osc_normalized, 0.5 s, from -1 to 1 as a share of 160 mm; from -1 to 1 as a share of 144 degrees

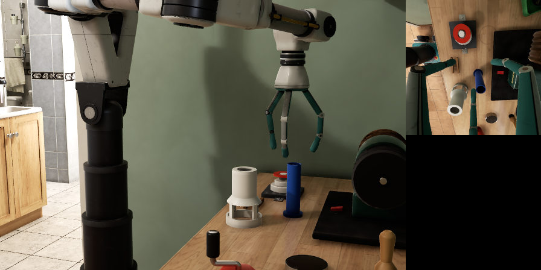R 515 30 148, 0 0 -100, 86 -50 0, 100, tips 0 -56 200, 49 28 199, -48 28 199. Camera 770 -1193 384, -37 92 -16, 93 37 0

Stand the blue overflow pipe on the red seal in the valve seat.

[0.095, -0.261, -0.061, 0.000, 0.000, 0.000, -0.15, 0.000, 0.000, 0.000, 0.000, 0.000, 0.000, 0.000, 0.000, 0.000]
